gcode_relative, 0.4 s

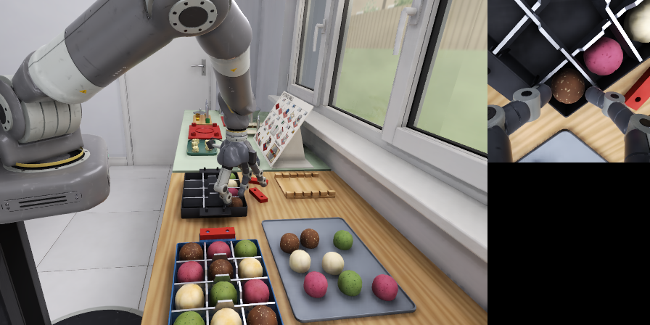R 494 34 58, 3 2 -100, 87 49 4, 40, tips 0 -33 175, 30 111 168, 0 31 179, -30 111 168. Base. Camera 182 -659 462, 40 84 -37, 91 -42 5

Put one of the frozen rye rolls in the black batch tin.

G91 G1 X0.1 Y0.2 Z6.2 A0.0 B0.0 C0.0 S43.3
M100 (thumb) 0.0 1.0 0.3
M100 (index) 0.0 6.6 -4.6
M100 (middle) 0.0 1.1 0.1
M100 (ring) 0.0 5.4 -4.3
